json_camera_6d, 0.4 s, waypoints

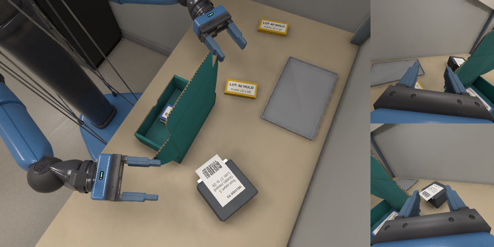R -69 125 492, 99 7 9, -3 92 -38, 63. L 127 -203 612, 54 82 -19, -84 52 -14, 63. Base. Camera 679, -7 -38 -92
{"right": {"position": [-0.069, 0.125, 0.492], "rotation": [0.106, -0.379, -0.919, -0.034, 0.923, -0.384], "gripper": 0.063}, "left": {"position": [0.127, -0.203, 0.612], "rotation": [0.016, -0.239, -0.971, -0.841, 0.522, -0.142], "gripper": 0.063}, "base": [0.000, 0.000, 0.000]}

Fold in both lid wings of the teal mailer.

{"right": {"position": [-0.083, 0.093, 0.505], "rotation": [0.103, -0.377, -0.921, -0.030, 0.924, -0.381], "gripper": 0.064}, "left": {"position": [0.091, -0.197, 0.611], "rotation": [0.014, -0.237, -0.971, -0.849, 0.511, -0.137], "gripper": 0.064}, "base": [0.000, 0.000, 0.000]}
